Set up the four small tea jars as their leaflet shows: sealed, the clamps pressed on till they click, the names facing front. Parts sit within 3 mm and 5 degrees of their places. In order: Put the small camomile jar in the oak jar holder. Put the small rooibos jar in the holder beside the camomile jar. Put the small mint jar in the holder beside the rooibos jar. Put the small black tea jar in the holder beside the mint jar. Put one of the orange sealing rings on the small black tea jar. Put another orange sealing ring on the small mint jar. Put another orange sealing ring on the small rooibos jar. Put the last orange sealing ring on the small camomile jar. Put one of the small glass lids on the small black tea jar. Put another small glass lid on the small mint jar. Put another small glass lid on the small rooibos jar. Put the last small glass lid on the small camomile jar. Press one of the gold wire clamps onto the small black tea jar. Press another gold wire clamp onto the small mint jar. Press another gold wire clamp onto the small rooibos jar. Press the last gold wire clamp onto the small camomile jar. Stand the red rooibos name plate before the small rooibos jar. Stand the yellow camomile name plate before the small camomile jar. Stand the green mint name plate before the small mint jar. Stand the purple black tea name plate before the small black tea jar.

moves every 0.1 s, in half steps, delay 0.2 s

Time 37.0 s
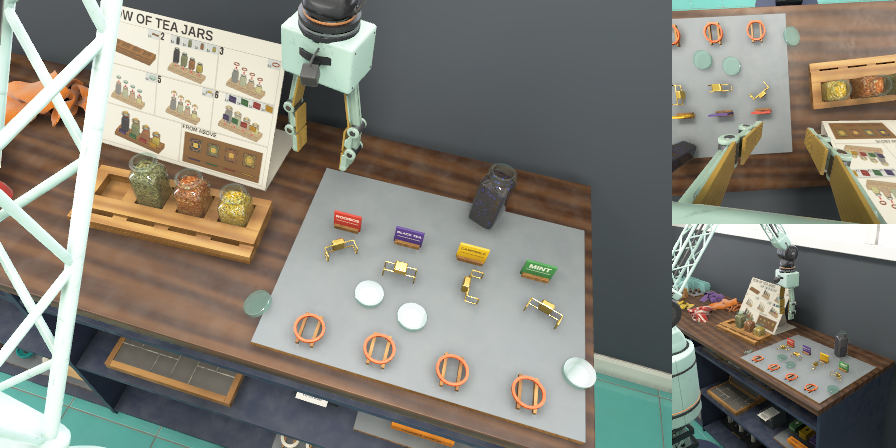C552 R510664421498600501413498549084e478491350

R615496497500512496500
R615496497499512495500
R618498496498512496500
R617498498499512497500
R617496498500512496500
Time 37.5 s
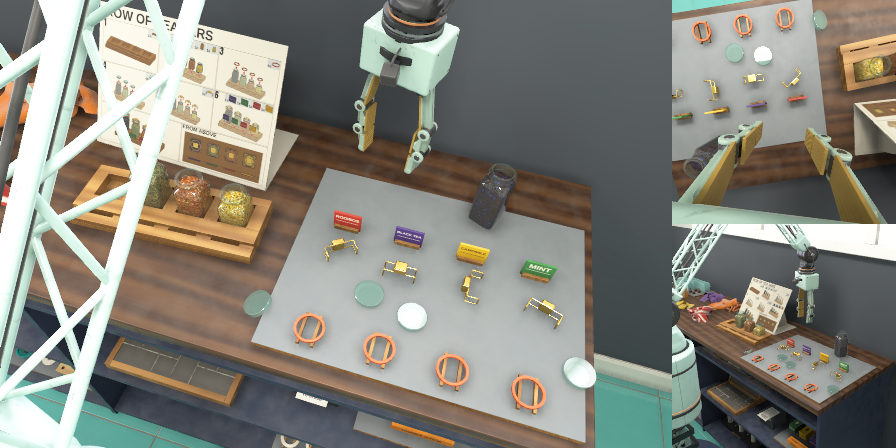C552 R540662420498600500418499557084e494496349

R615496497500510496500
R615496497500508496500
R615498497500508496500
R612498498
R604500500
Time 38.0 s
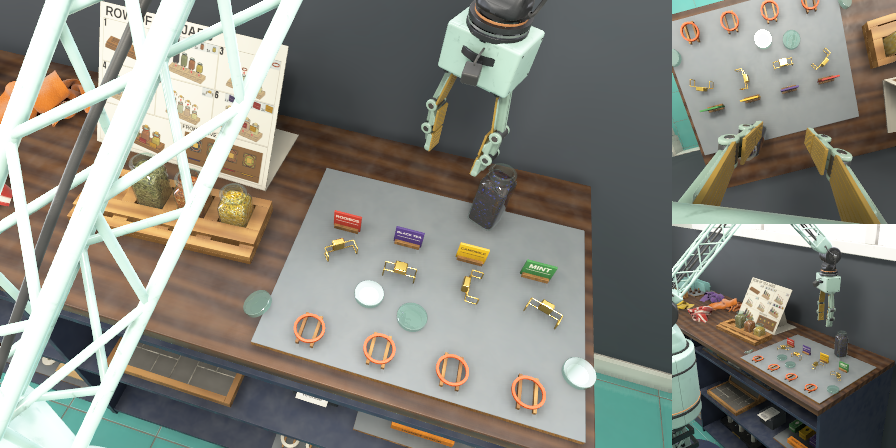C552 R570661419498600500423499564084e510505349

R583504500500502496500
R558510499
R530518501
R509522501
R500514500
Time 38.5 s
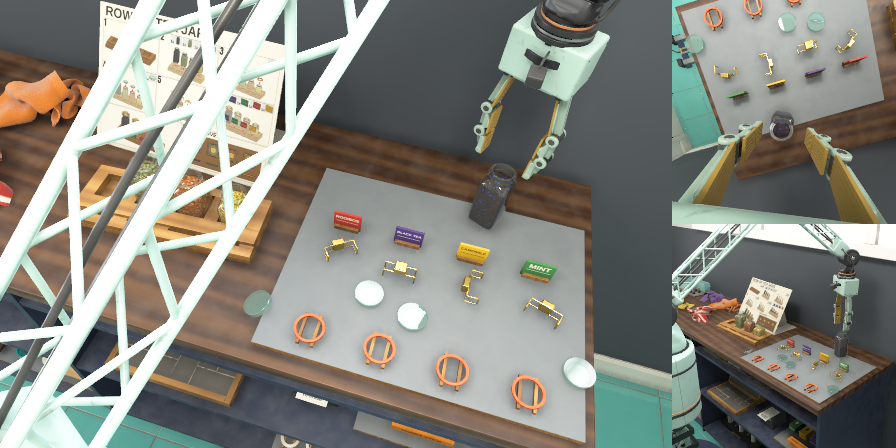C552 R589663419499600500424499565084e521512349

hold
hold
R499500502
hold
hold
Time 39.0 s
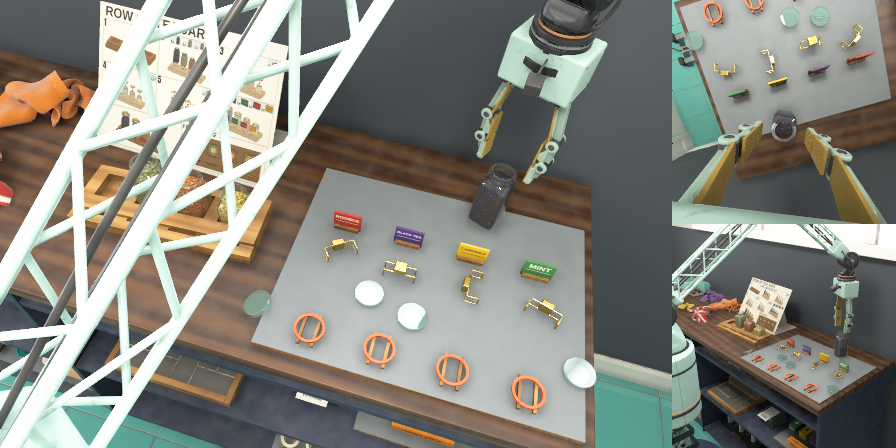C552 R589664419500600500424500565084e521513350

R500510500
R500522500500502500500
R502542501500504500500
R502554501500506500500
R500560500
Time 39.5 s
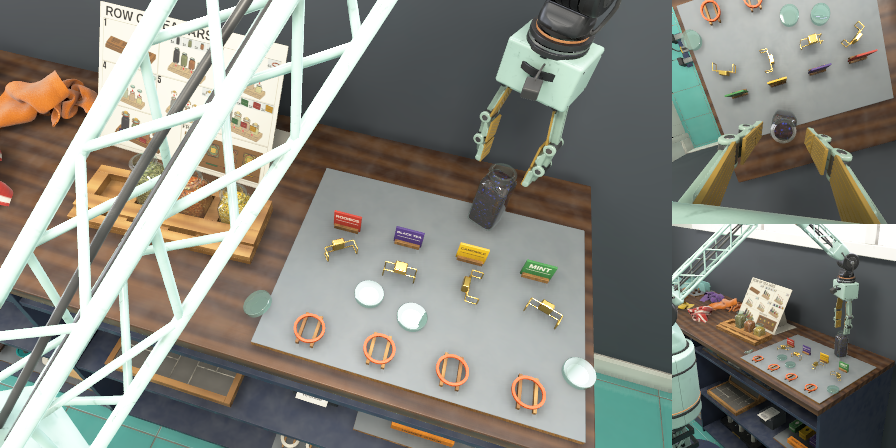C552 R589669419500600500425500566084e522515351

R500554500
R500538500
R500526500
R500510500
hold
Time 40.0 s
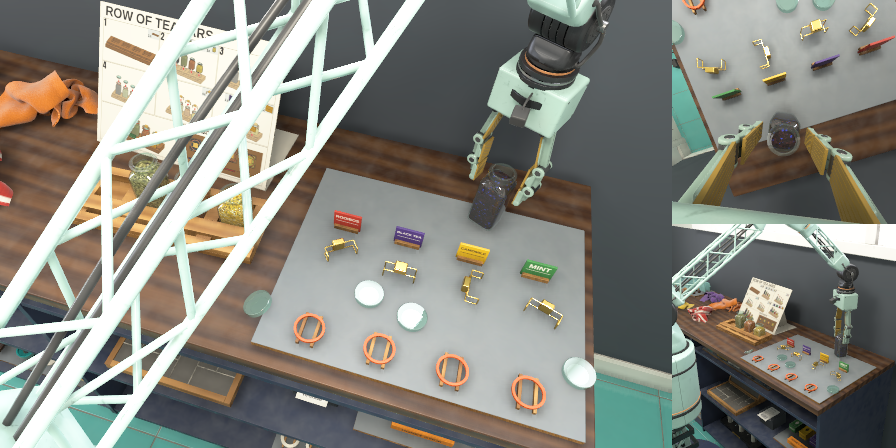C552 R589681419500600500426500568084e526521355

hold
R498500499500500500466
hold
R500500500
hold
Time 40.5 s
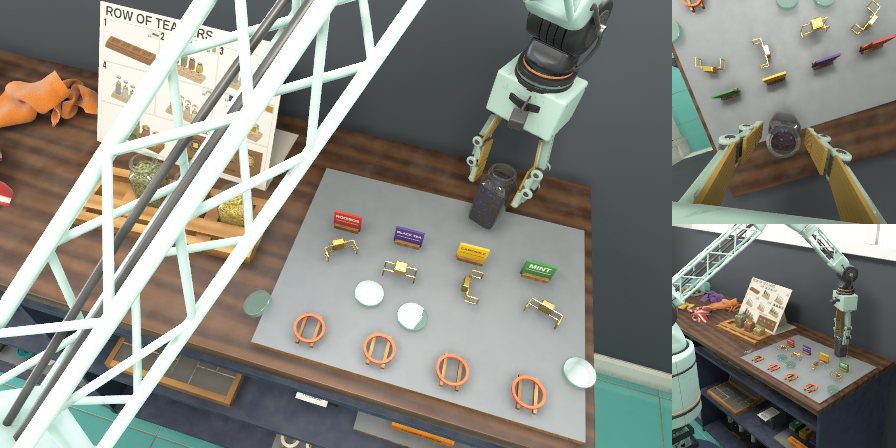C552 R589681419500600500426500568071e526521355

hold
hold
hold
R500500500500500500490
hold
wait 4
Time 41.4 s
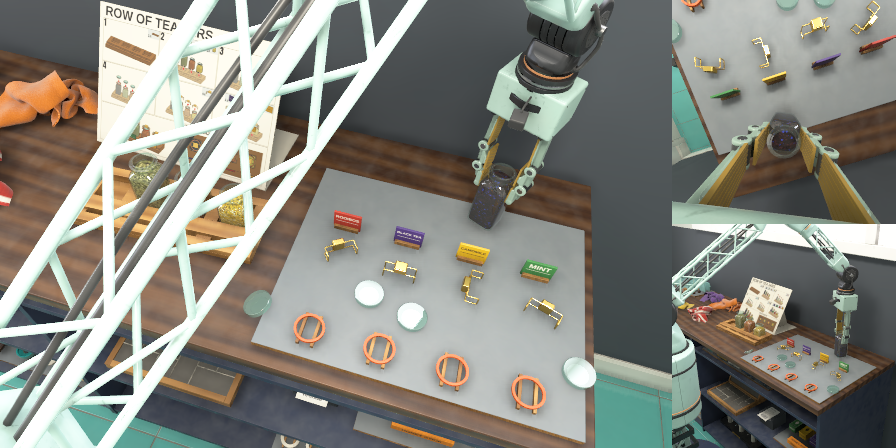C552 R589681419500600500426500568057e526521355

hold
R500488500
R496476500
R478458501
R455446502
R425448503
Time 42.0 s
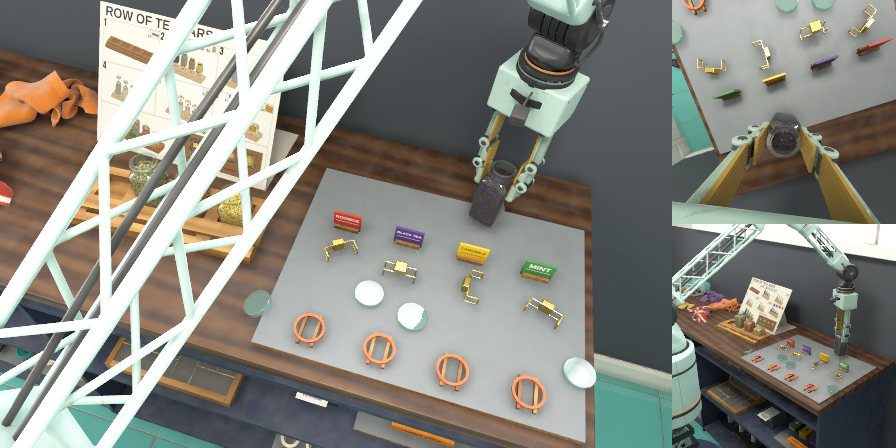C552 R588677419500600500426500568056e524518353

R401456503500500500500
R390470503
R386474501
R385478503
R388480502
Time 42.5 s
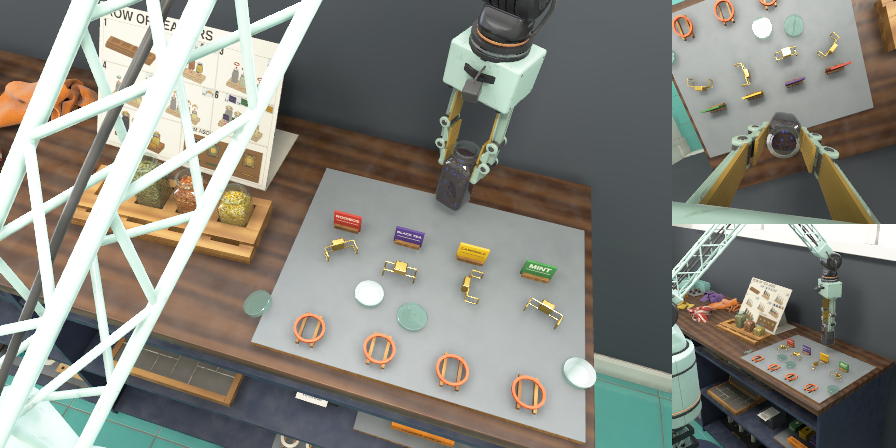C552 R563667420502600501427501568056e506503350

R400482502
R417488503
R442496504
R465502501
R486502501
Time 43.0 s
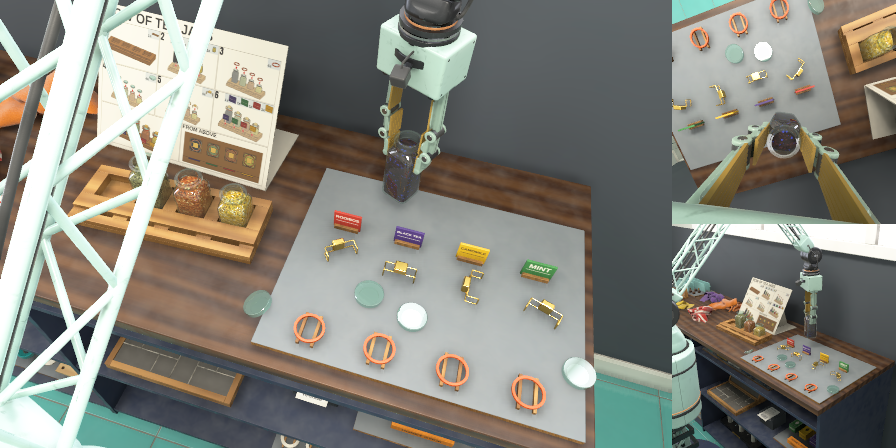C552 R539664420502600500426501568056e492496349

R496500500
hold
hold
B500501500
B500509500
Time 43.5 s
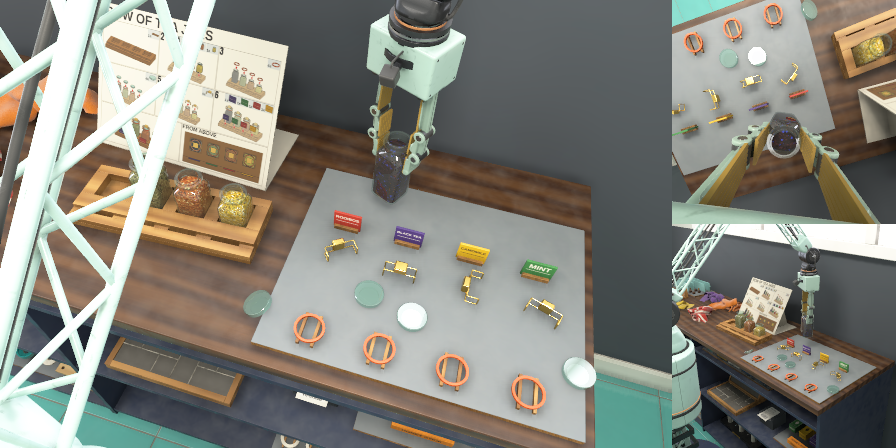C552 R538664420500600500426500568056e492496350

B500523500
B500538500
B500544500
B500541500
B500528500
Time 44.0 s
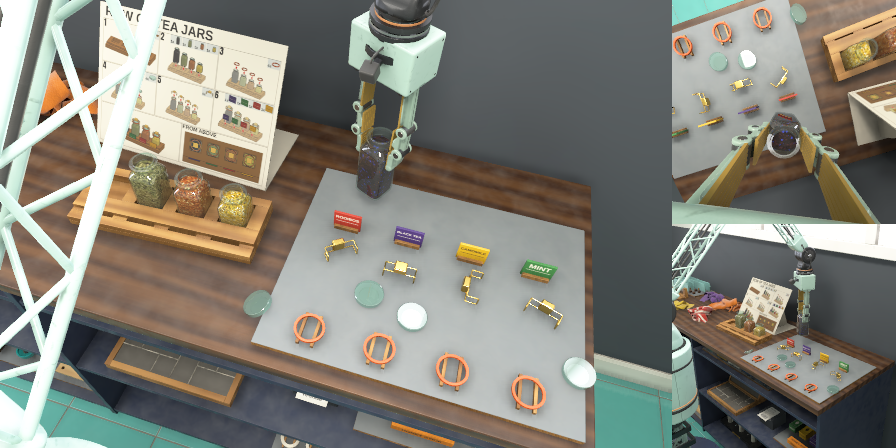C552 R523664425500600500426500568056e480496354

hold
hold
hold
hold
hold
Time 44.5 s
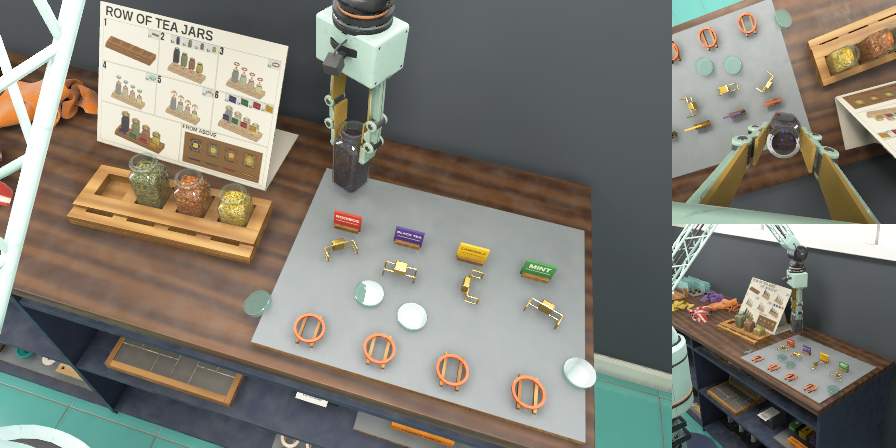C552 R519664426500600500426500568056e473496356

hold
R493492500
R484484500
R461476500
R439472502500498500500
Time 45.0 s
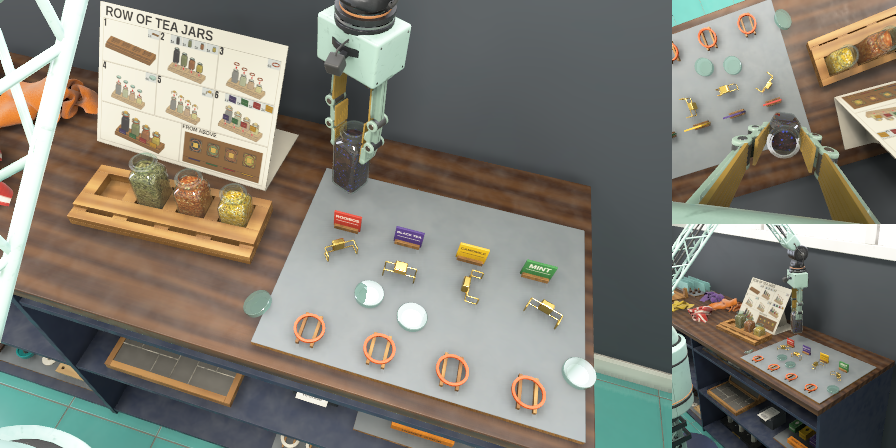C552 R517663426500600500426500568056e472495355

R414468501500496500500
R401466503499494502500
R395464502499492502500
R394464504498488503500
R393464501498486503500
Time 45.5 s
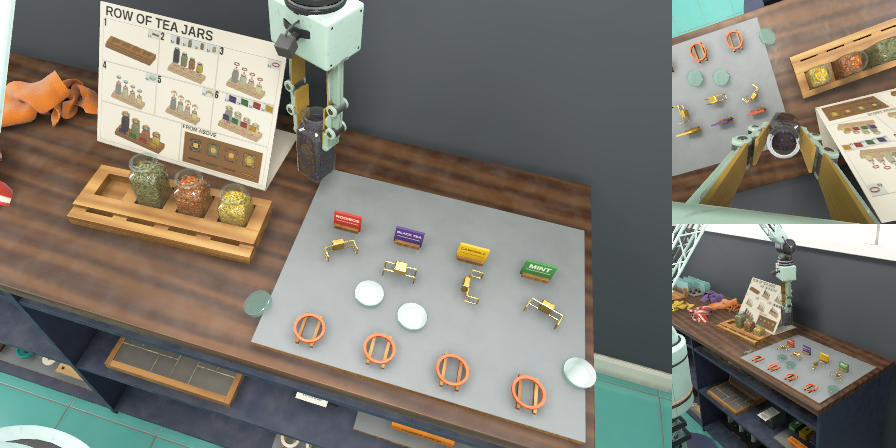C552 R496655427502600501424501565056e457487351

R395464502498486503500
R394464504500488504500
R394464504500488504500
R394466504500486504500
R394464504500486504500
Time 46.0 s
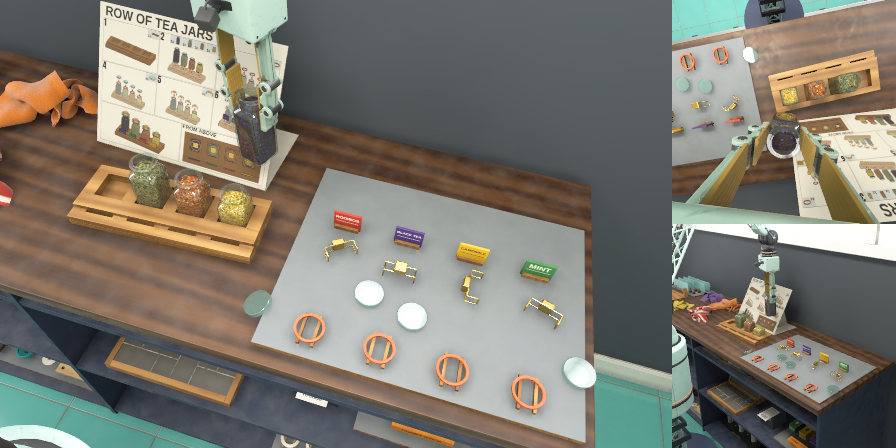C552 R468646427502600500417501556056e441480345

R394464504498486503500
R394464504498486503500
R394464504500486504500
R394464504500486504500
R392468503500486504500
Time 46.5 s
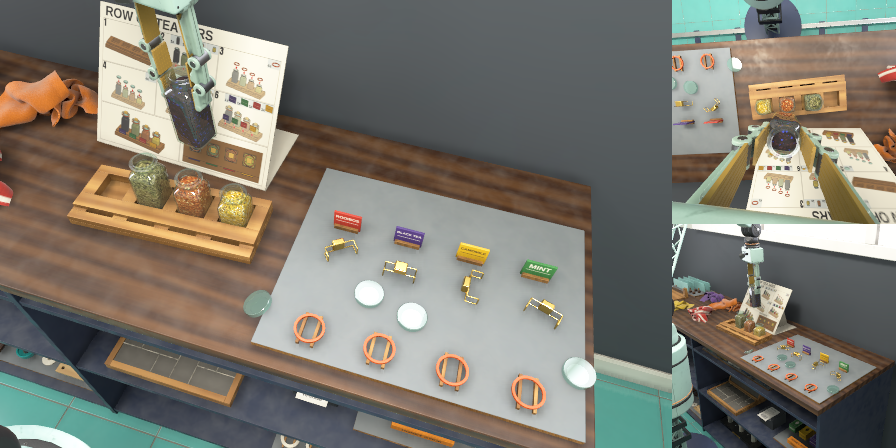C552 R438636428502600500410501544056e427476339

R391478504500486504500
R393492505500486504500
R398510506500486504500
R409538505500488504500
R424562504500488504500
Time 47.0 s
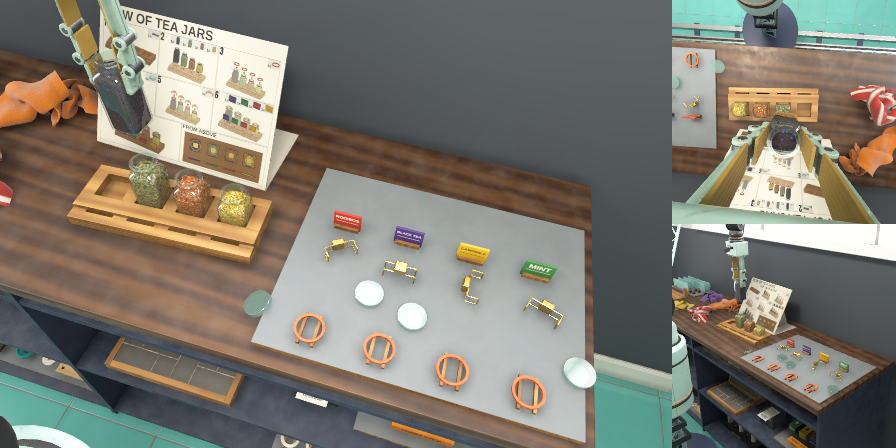C552 R413633428502600500406502533056e415475337

R442584504500490504500
R457598503500490504500
R474604501
R486598501501496503500
R493580500
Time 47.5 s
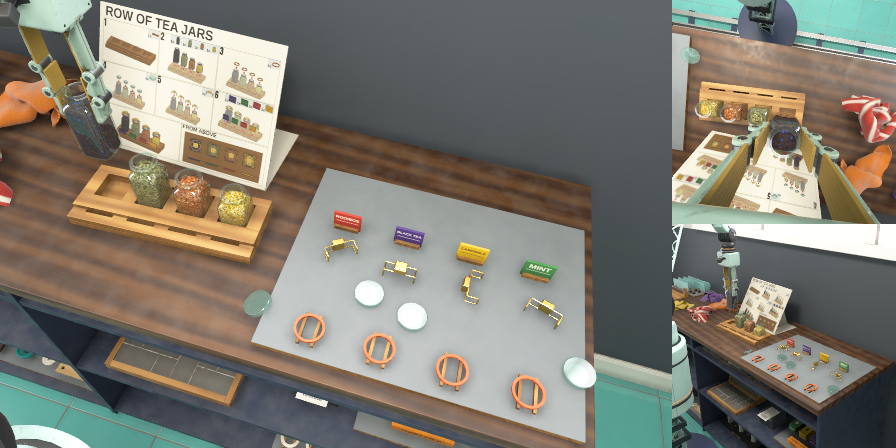C552 R399655429501600500403501525056e408482351

R497562501
R500542500
R503528499
hold
R500502500
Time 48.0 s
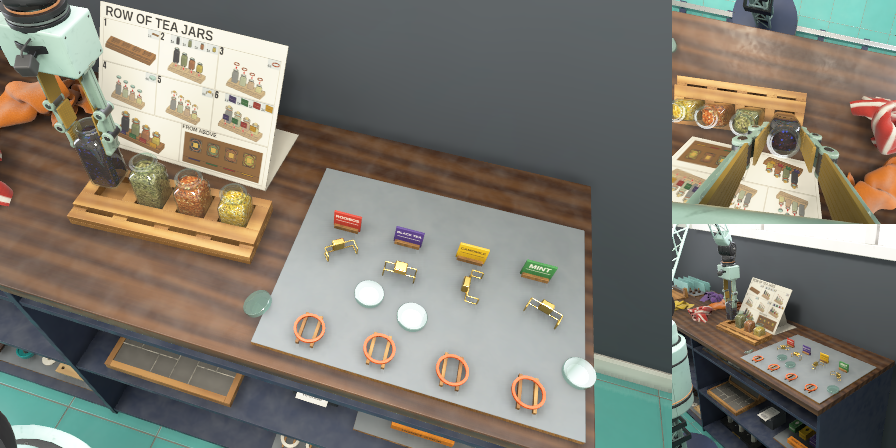C552 R398671429500600500403500524056e407489362

hold
hold
hold
hold
R502506501
R502514501
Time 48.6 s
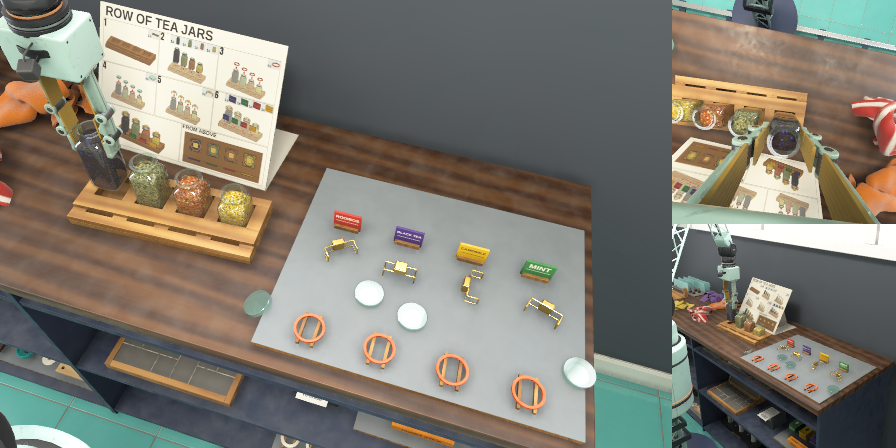C552 R398671429500600500403500524056e406489362

R502524501
R500530500
R500530500
R500528500
R501520498
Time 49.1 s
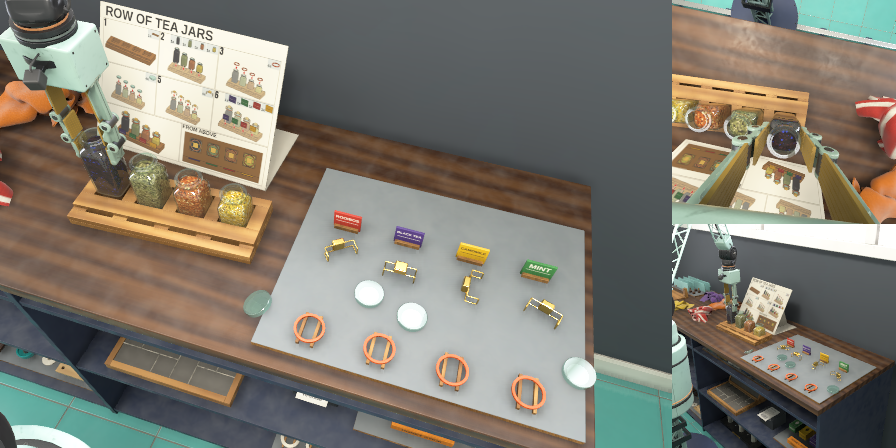C552 R398677429500600500403500524056e406493367

R500516500
R500508500
hold
hold
hold
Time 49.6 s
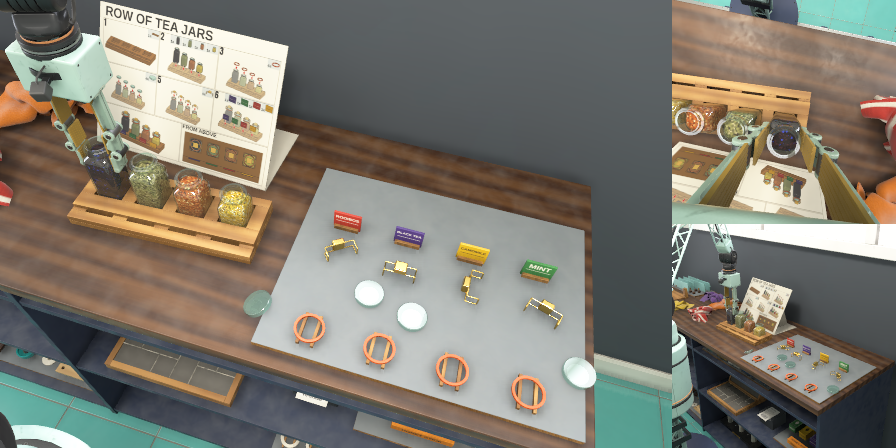C552 R398681429500600500403500524056e406495369

hold
R498502499501500498510
hold
hold
hold
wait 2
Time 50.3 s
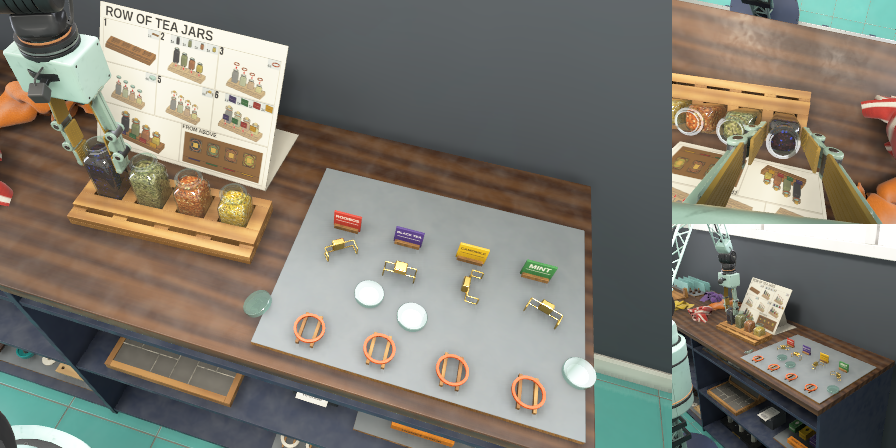C552 R398681429500600500403500524067e405495369

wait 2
R502492501
R500484500
R501468498
R500456500
R500448500
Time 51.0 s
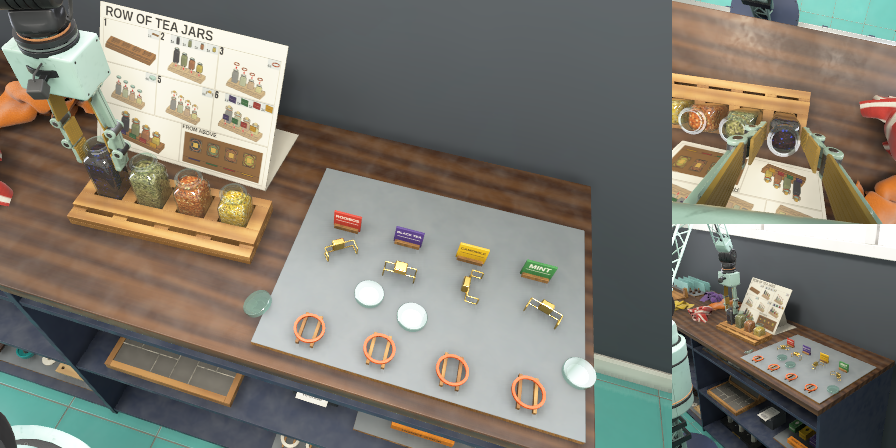C552 R398678429500600500403500524067e406493367

R500450500
R500464500
R499476502
hold
R500498500
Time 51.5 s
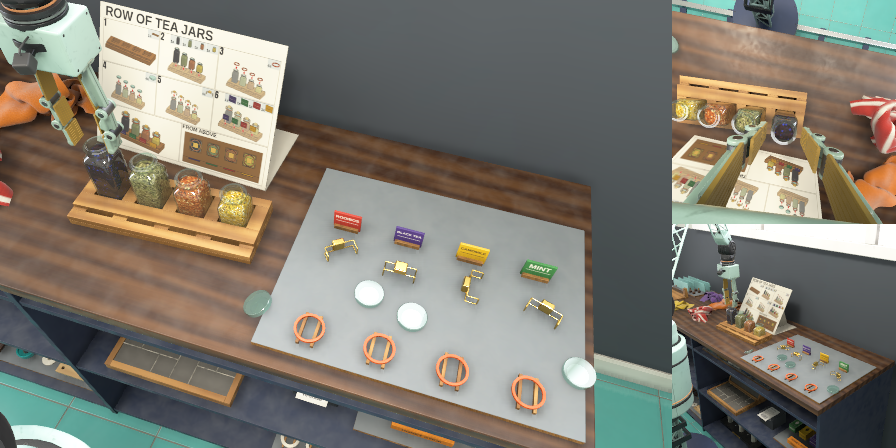C552 R398667429500600501403500524067e407487359

hold
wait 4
R500498500e501504494
Re503508488
Re503514483
Re505516480
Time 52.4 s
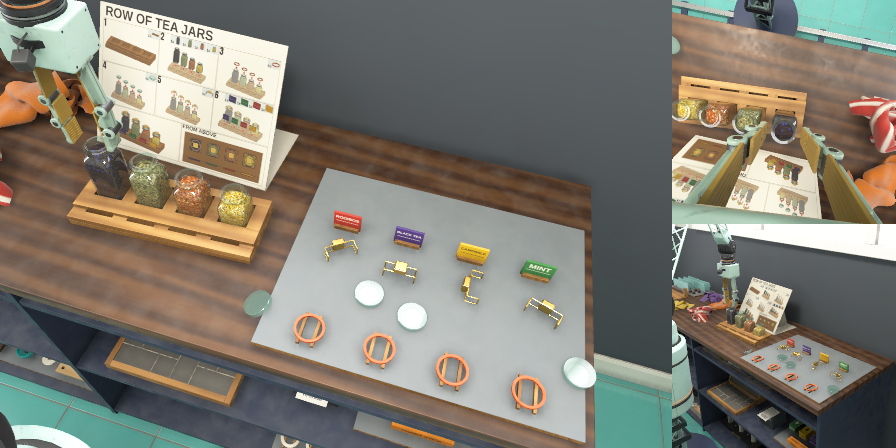C552 R398666429500600500403500524067e407488358

Re504518477
Re505522475
Re504524472
Re505526471
Re504528472
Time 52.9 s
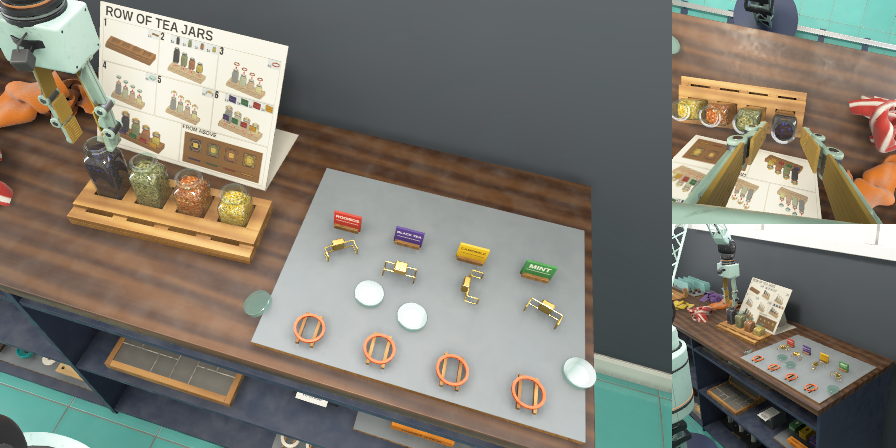C552 R398666429500600500403500524067e408493352

Re504528472
Re504528472
Re503530474
Re505530475
Re504528477
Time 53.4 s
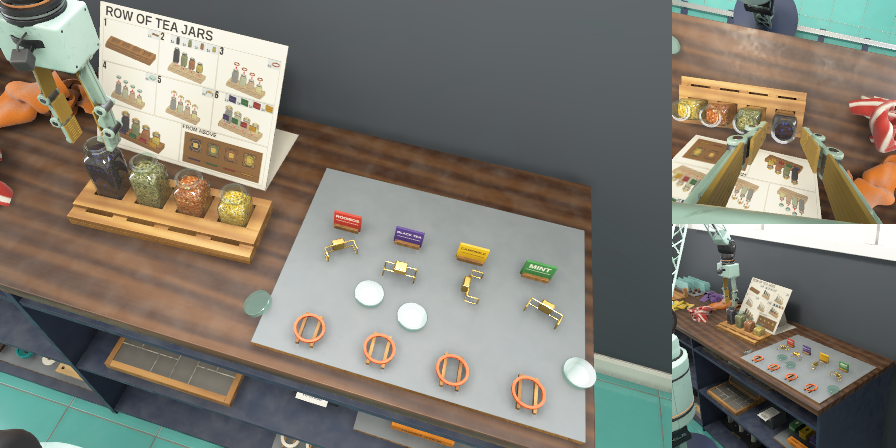C552 R398666429500600501403500524067e409500344

Re504526481
Re504522486
R500502500e502518489
Re502514492
hold
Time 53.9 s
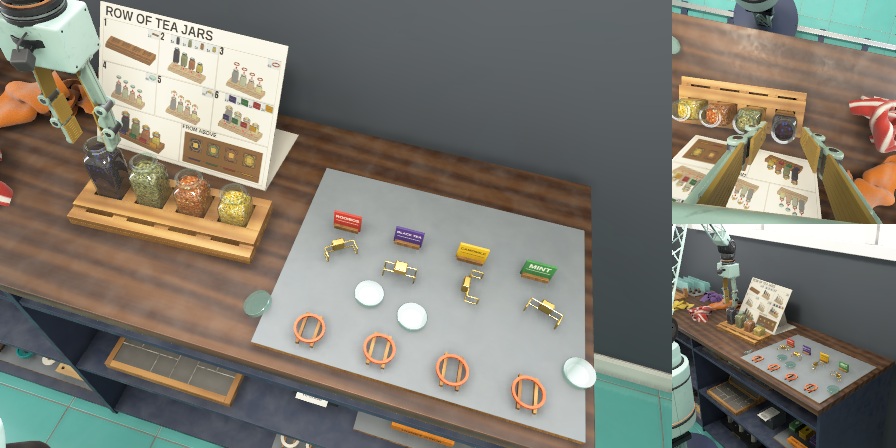C552 R398666429500600500403500524067e409506339

hold
hold
hold
R503490499500500500460
R506478497500500500460
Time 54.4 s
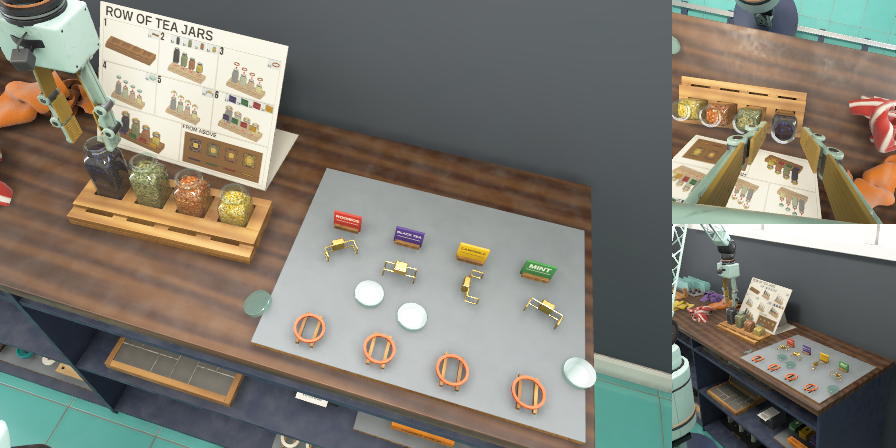C552 R398666429500600500403500524067e409507338

R520466486500500500460
R537466473500500500460
R561476454500500500460
R578494441500500500467
R589512434
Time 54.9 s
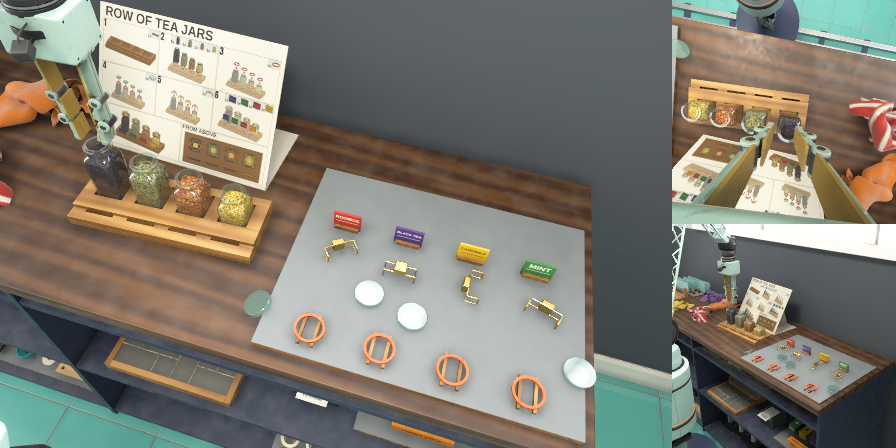C552 R403660425500600501403500524025e413503330

R592522433498500499500
R592530433
R592534433
R590532432
R590532432
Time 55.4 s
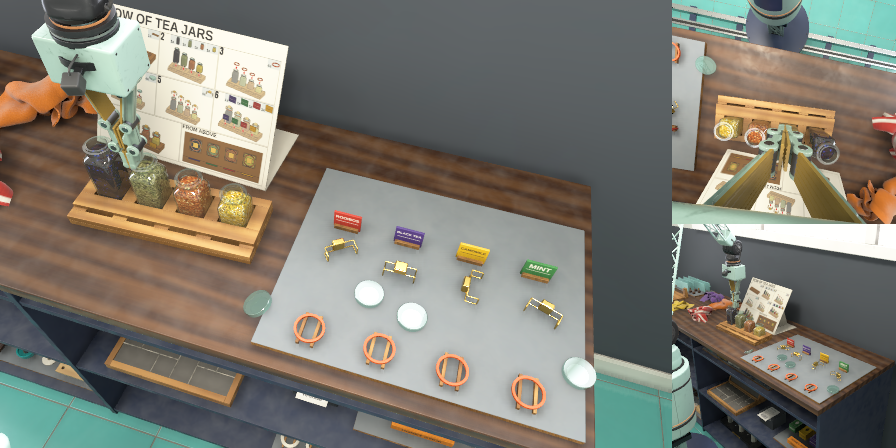C552 R426664408498600501403498524000e422499320

R590532432
R590534432
R592534433
R592532433
R592532433
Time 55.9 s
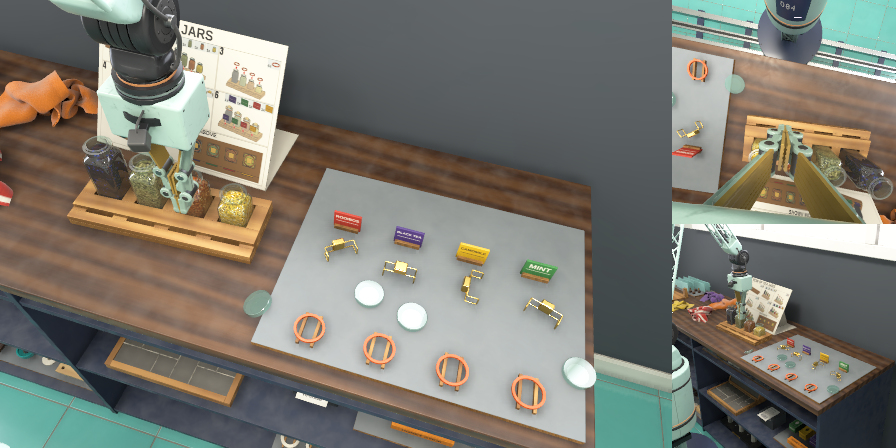C552 R450673391498600502403497524000e432499315

R590532432496500495500
R592534433
R592534433
R590532432
R590532432
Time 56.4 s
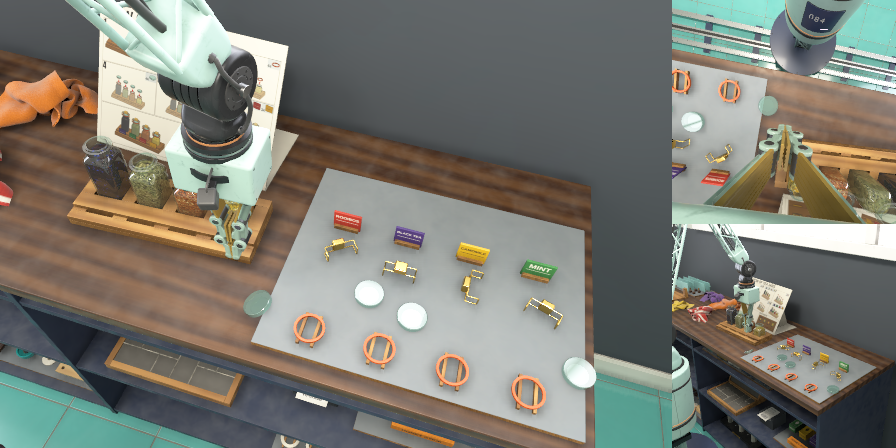C552 R473681374497600501403497524000e444500314

R589532434
R584532438
R568532449
R549530463
R525528480
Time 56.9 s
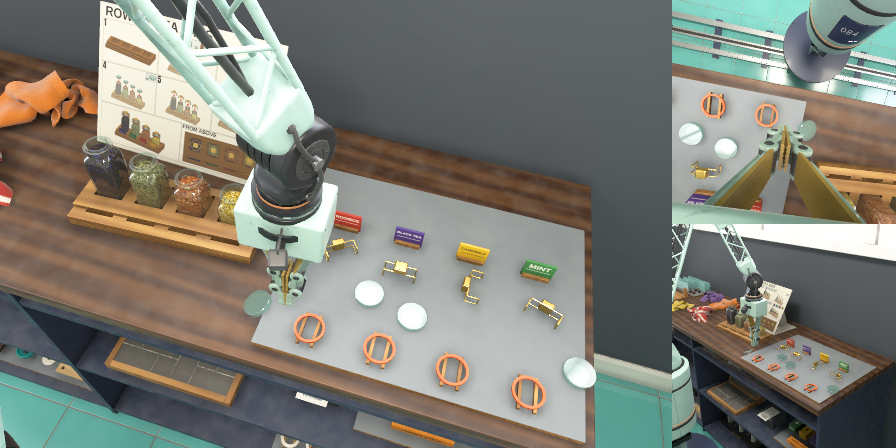C552 R495689357497600502403497524000e458502312

R511524493
R502514501
hold
hold
R500502500
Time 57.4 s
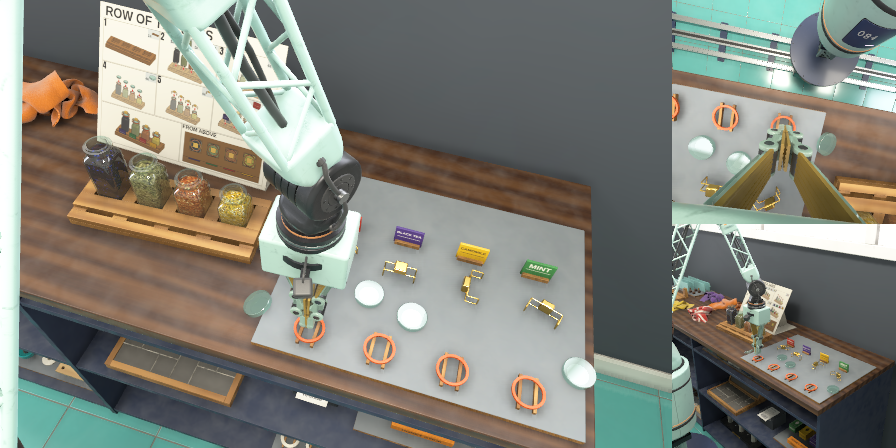C552 R500694353499600500403499524000e463505315

R500502500
hold
hold
hold
R501506498
R502516497
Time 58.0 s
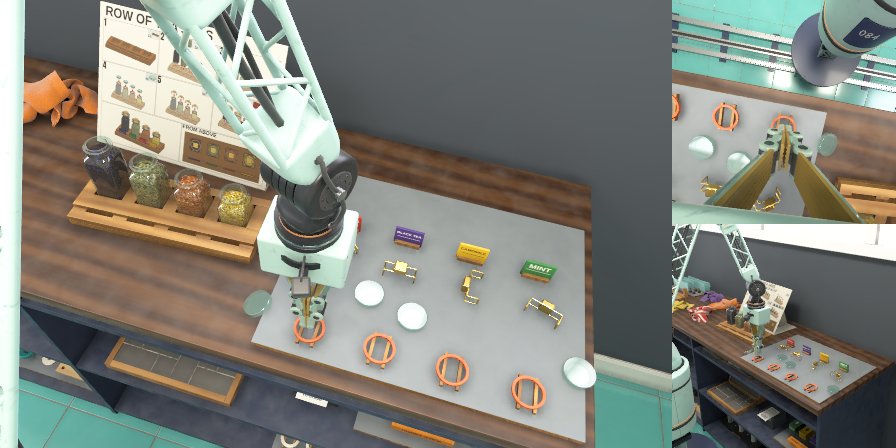C552 R500695353500600500403500524000e463505316

R502526497
R501530498
R500526500
R500520500
hold
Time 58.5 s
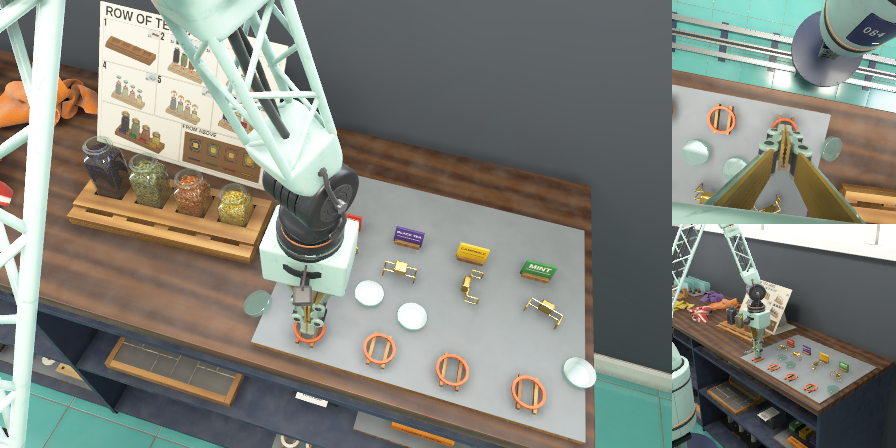C552 R500701353500600500403500524000e468508320

R499502497500500500514
R498500499
hold
hold
hold
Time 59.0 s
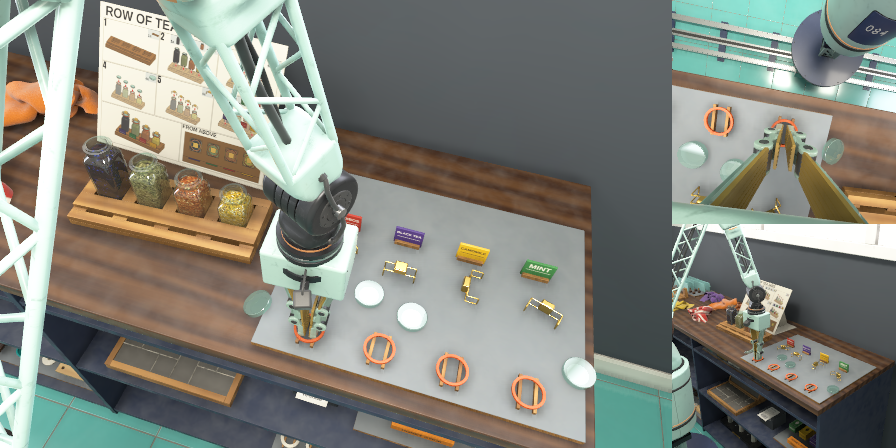C552 R500701353500600500403500524012e468508321

hold
R500494500
R497482501
R484468507
R465460517
R437462529
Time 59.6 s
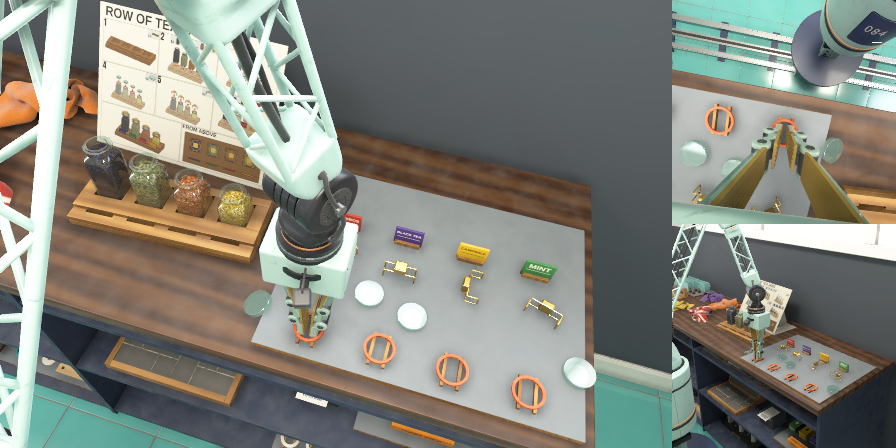C552 R500699353500600500403500524013e465506318

R419464541
R409468547
R405468549
R406470552
R405470554
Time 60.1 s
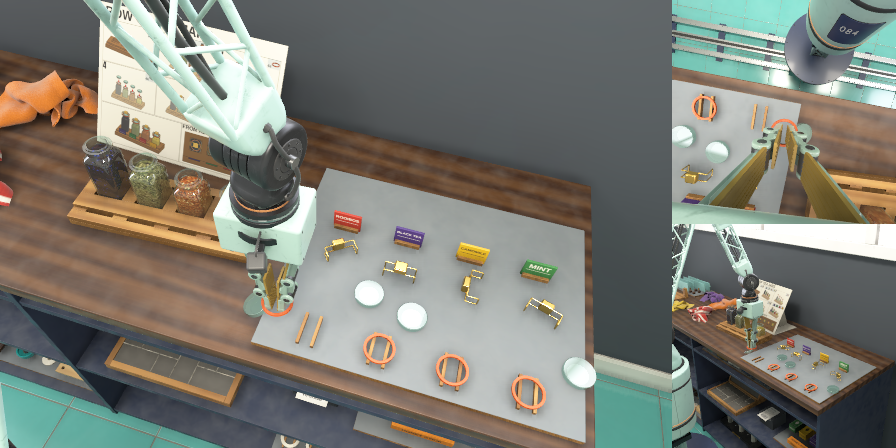C552 R479689363502600499403502524013e447501316

R407470557
R407470557
R410470559
R409470561
R410470564
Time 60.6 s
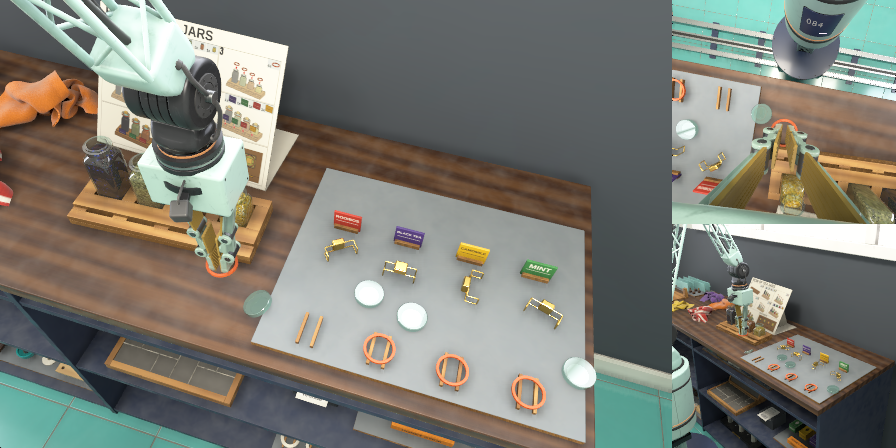C552 R458681376503600499403503524013e433499315

R414470566
R414470568
R415470571
R418470570
R420470571
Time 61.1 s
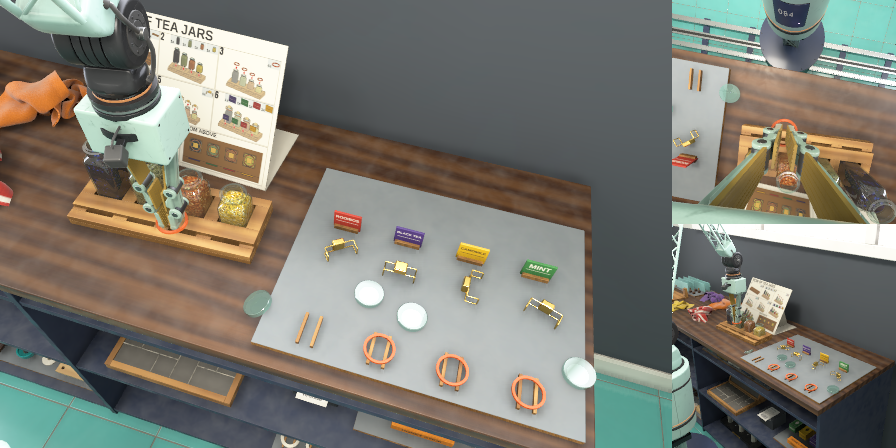C552 R435673393502600499403502524013e423499318

R420470574
R421470577
R423470578
R425472579
R430476577
